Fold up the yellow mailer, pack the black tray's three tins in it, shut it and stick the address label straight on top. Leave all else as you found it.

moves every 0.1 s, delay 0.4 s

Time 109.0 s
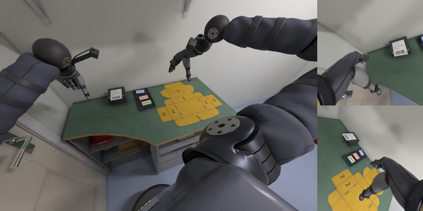C546 R523568368500600500432500573096t515488623i521606624m504606625r487607622l472604602e604520302 L414576342500600500568500427096t515512623i521394624m504394625r487393622l472396602e399557255 E457546

hold
R500497500 L500497500
R500490500e500491500 L500490500e500491500
R500482500e500482500 L500482500e500482500
R500477499e500478500 L500477499e500477500
R500477499e500479500 L500477499e500478500
R500480500e500480500 L500480499e500480500
R500487500e500482500 L500487500e499485499
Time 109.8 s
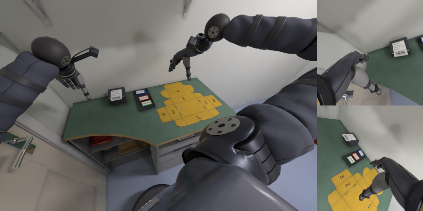C546 R523567368500600500432500573096t515488623i521606624m504606625r487607622l472604602e604521302 L414575342500600500568500427096t515512623i521394624m504394625r487393622l472396602e399558255 E457546

hold
hold
hold
hold
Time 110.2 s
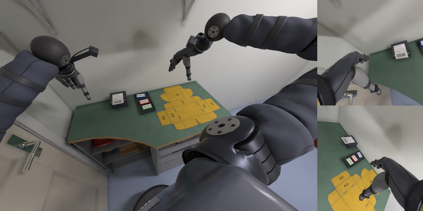C546 R523567368500600500432500573096t515488623i521606624m504606625r487607622l472604602e604521302 L414575342500600500568500427096t515512623i521394624m504394625r487393622l472396602e399557256 E457546

hold
hold
R500500501
R499500504501499500500
R498500508501498500500e501510509
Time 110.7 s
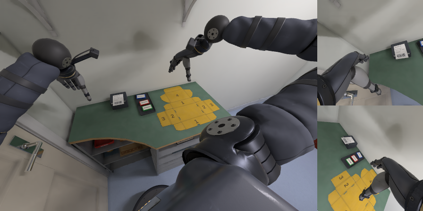C546 R523568368500600500432500573096t515488623i521606624m504606625r487607622l472604602e604520302 L414576342500600500568500427096t515512623i521394624m504394625r487393622l472396602e399557255 E457546

R497501512501497501500e501517514
R496502516502496501500e500520517
R494503518503496501500e497522520
R492504521503495500500e496526523
R491505523503495500500e494530525
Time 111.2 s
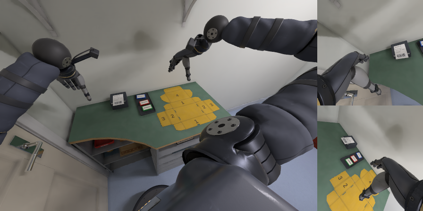C546 R523568369500600501431499572096t515488623i521606624m504606625r487607622l472604602e604521304 L414576342500600500568500427096t515512623i521394624m504394625r487393622l472396602e399557255 E457546

R489507525503494501500e490531527
R486510526502494501500e486534529
R483512527502494500500e482536530
R480514527502493500500
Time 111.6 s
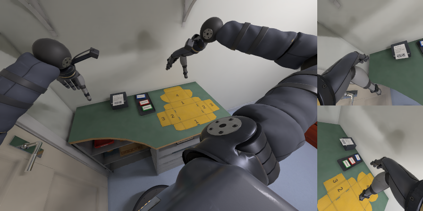C546 R520569377498600504426496568096t515488623i521606624m504606625r487607622l472604602e603531312 L414576342500600500568500427096t515512623i521394624m504394625r487393622l472396602e399557255 E457546

R476516526502493499500
R472519523501493499500
R468521520500493499500
R465522517500492498500
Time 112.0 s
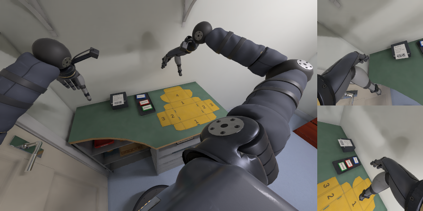C546 R515573389497600507421493561096t515488623i521606624m504606625r487607622l472604602e597546325 L414576342500600500568500427096t515512623i521394624m504394625r487393622l472396602e399557255 E457546

R461522513500491497500
R458523509499491497500e453527518
R457523504498491497500e451525515
R456522500497490496500e450521511
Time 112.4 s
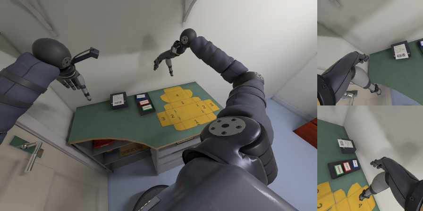C546 R503581399497600507415494552096t515488623i521606624m504606625r487607622l472604602e583563337 L414576342500600500568500427096t515512623i521394624m504394625r487393622l472396602e399557255 E457546

R455520496498490496500e451517508
R456518491498490496500e453515505
R458516488498490496500e455512502
R461514486498490496500e458509500
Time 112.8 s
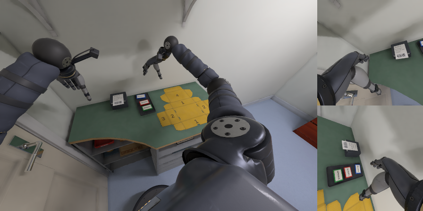C546 R485592403501600505408499539096t515488623i521606624m504606625r487607622l472604602e563574345 L414576342500600500568500427096t515512623i521394624m504394625r487393622l472396602e399557255 E457546

R465512485498491496500e463507498
R470510486498492497500e467505497
R474508487498493497500e472503496
R479506488499494497500e478501497
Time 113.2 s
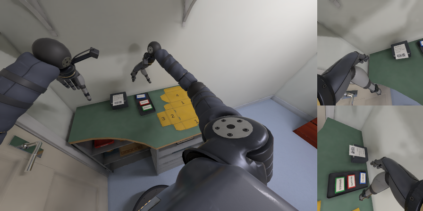C546 R467600400507600501403506525096t515488623i521606624m504606625r487607622l472604602e542581348 L414576342500600500568500427096t515512623i521394624m504394625r487393622l472396602e399557255 E457546

R485504490500495498500e484502497
R490502493500497499500
R495501497
hold
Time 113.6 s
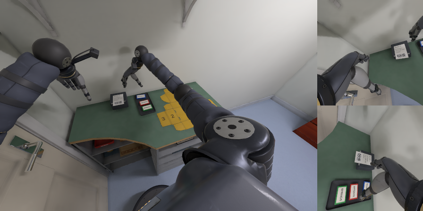C546 R453605394512599499401512512096t515488623i521606624m504606625r487607622l472604602e527583347 L414576342500600500568500427096t515512623i521394624m504394625r487393622l472396602e399557255 E457546

hold
hold
B500500497
B500500492
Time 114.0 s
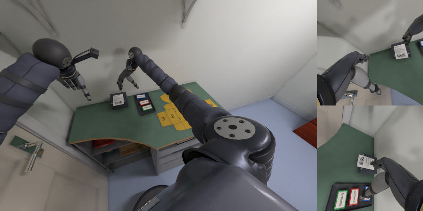C546 R448606391514599499401514507096t515488623i521606624m504606625r487607622l472604602e522583346 L414576342500600500568500427096t515512623i521394624m504394625r487393622l472396602e399557255 E457546

B500500485
B500500478
R502500500 L502500501 B500500471
R502500500 B500500465
B500500459
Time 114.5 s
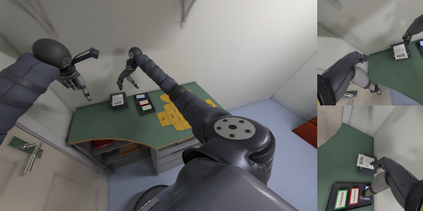C546 R448606391514599499401514507096t515488623i521606624m504606625r487607622l472604602e522583346 L414576342500600500568500427096t515512623i521394624m504394625r487393622l472396602e399557255 E457546

B500500454
R501500500 B500500449
L501499500 B500500444
B500500438
